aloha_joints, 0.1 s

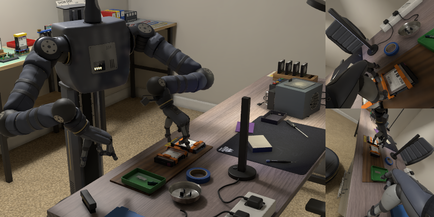R joints 39 43 -21 92 -97 92 129, 528 -267 114, 0 0 -100, 23 97 0, 67, tips 15 -10 124, 15 100 126, 6 44 74, -10 40 66, -22 39 59. L joints 58 28 -75 115 27 -104 92, 495 81 67, -1 -1 -100, -94 -33 2, 51, tips 15 -15 124, 24 -104 125, 6 -58 125, -10 -40 66, -22 -39 59. Torso joints 622. Base. Camera 1704 -905 798, -74 57 -36, 61 79 -1
[1.008, 0.485, -1.309, 2.005, 0.469, -1.818, 1.609, 0.53, 0.015, -0.015, 0.124, 0.024, -0.104, 0.125, 0.006, -0.058, 0.125, -0.010, -0.040, 0.066, -0.022, -0.039, 0.059, 0.680, 0.758, -0.374, 1.597, -1.684, 1.603, 2.244, 0.69, 0.015, -0.010, 0.124, 0.015, 0.100, 0.126, 0.006, 0.044, 0.074, -0.010, 0.040, 0.066, -0.022, 0.039, 0.059, 0.622, 0.000, 0.000, 0.000]

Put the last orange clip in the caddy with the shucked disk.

[1.008, 0.485, -1.309, 2.005, 0.469, -1.818, 1.609, 0.51, 0.015, -0.016, 0.124, 0.024, -0.103, 0.125, 0.006, -0.053, 0.125, -0.010, -0.040, 0.066, -0.021, -0.039, 0.059, 0.680, 0.758, -0.374, 1.597, -1.684, 1.603, 2.244, 0.70, 0.015, -0.010, 0.124, 0.015, 0.104, 0.124, 0.006, 0.044, 0.074, -0.010, 0.040, 0.066, -0.021, 0.040, 0.059, 0.622, 0.000, 0.000, 0.000]
